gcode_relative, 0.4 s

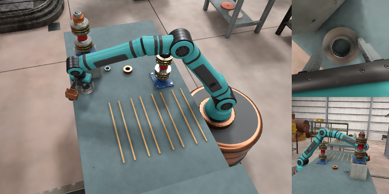R 917 -239 29, -13 -23 -97, -87 50 0, 80. Camera 890 746 1111, -22 -58 -79, -95 30 4

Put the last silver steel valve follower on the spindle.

G91 G1 X0.6 Y0.3 Z-2.6
